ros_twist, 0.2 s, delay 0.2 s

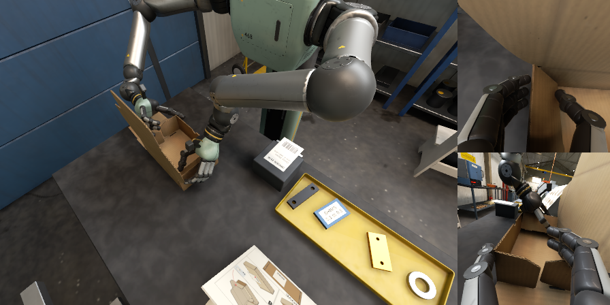R 516 -124 86, 2 100 -8, 97 0 26, 90, tips 0 -77 144, 23 30 147, 0 31 147, -23 52 146. L 587 92 51, 75 -3 -67, -4 -100 0, 44, tips 0 45 144, 23 -14 147, 0 -16 147, -23 -16 147. Base. Camera 707 421 632, -38 -42 -82, -69 72 -5

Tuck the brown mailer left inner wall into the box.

right_twist: {linear: {x: 0.000, y: 0.000, z: 0.000}, angular: {x: 0.00, y: 0.00, z: 0.00}}
right_gripper: {position: 0.087}
right_thumb: {thumb_x: 0.000, thumb_y: 0.000, thumb_z: 0.000}
right_index: {index_x: 0.000, index_y: 0.000, index_z: 0.000}
right_middle: {middle_x: 0.000, middle_y: 0.000, middle_z: 0.000}
right_ring: {ring_x: 0.000, ring_y: 0.000, ring_z: 0.000}
left_twist: {linear: {x: 0.000, y: 0.000, z: 0.000}, angular: {x: 0.00, y: 0.00, z: 0.00}}
left_gripper: {position: 0.035}
left_thumb: {thumb_x: 0.000, thumb_y: 0.000, thumb_z: 0.000}
left_index: {index_x: 0.000, index_y: -0.018, index_z: -0.002}
left_middle: {middle_x: 0.000, middle_y: 0.018, middle_z: 0.000}
left_ring: {ring_x: 0.000, ring_y: 0.021, ring_z: 0.000}
cmd_vel: {linear: {x: 0.000, y: 0.000}, angular: {z: 0.00}}
